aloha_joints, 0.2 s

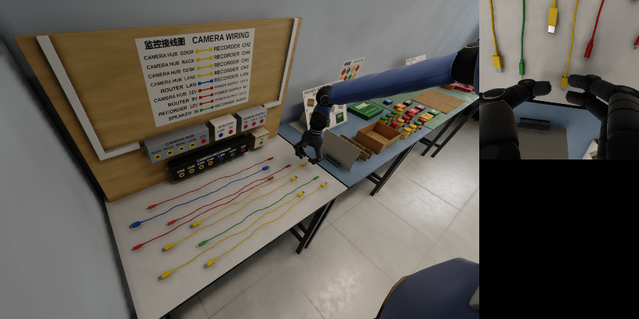R joints 86 72 -117 91 -60 -4 112, 629 -680 75, -1 -4 -100, 100 -4 0, 24, tips 0 -24 159, 15 22 160, -15 22 160. Torso joints 884. Base. Camera 288 185 822, 51 -53 -68, -68 -73 6
[1.498, 1.254, -2.039, 1.594, -1.053, -0.078, 1.949, 0.16, 0.000, -0.024, 0.159, 0.015, 0.022, 0.160, -0.015, 0.022, 0.160, 0.884, 0.000, 0.000, 0.000]

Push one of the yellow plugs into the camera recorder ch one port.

[1.528, 1.236, -2.077, 1.583, -1.053, -0.089, 1.967, 0.16, 0.000, -0.024, 0.158, 0.015, 0.022, 0.160, -0.015, 0.022, 0.160, 0.886, 0.000, 0.000, 0.000]
